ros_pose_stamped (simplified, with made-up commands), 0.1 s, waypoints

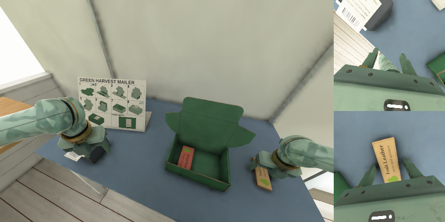R 394 -413 16, 12 -4 -99, -40 -92 -1, 76. L 412 256 147, 13 4 -99, 25 -97 0, 60. Base. Head 0 39. Camera 186 0 524, 78 0 -63, 0 -100 0
right_pose: {position: {x: 0.3943, y: -0.4127, z: 0.0156}, orientation: {x: 0.977, y: -0.205, z: 0.061, w: 0.009}}
right_gripper: {position: 0.0765}
left_pose: {position: {x: 0.4121, y: 0.2559, z: 0.1467}, orientation: {x: -0.990, y: -0.127, z: -0.067, w: 0.009}}
left_gripper: {position: 0.0599}
base: {forward: 0.0000, left: 0.0000, turn_left: 0.000}
head: {pan: 0.000, tilt: 0.680}

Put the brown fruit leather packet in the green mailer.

right_pose: {position: {x: 0.3949, y: -0.4127, z: 0.0145}, orientation: {x: 0.977, y: -0.205, z: 0.062, w: 0.009}}
left_pose: {position: {x: 0.4126, y: 0.2558, z: 0.1465}, orientation: {x: -0.990, y: -0.127, z: -0.068, w: 0.009}}
base: {forward: -0.0003, left: 0.0003, turn_left: 0.000}
head: {pan: 0.002, tilt: 0.680}
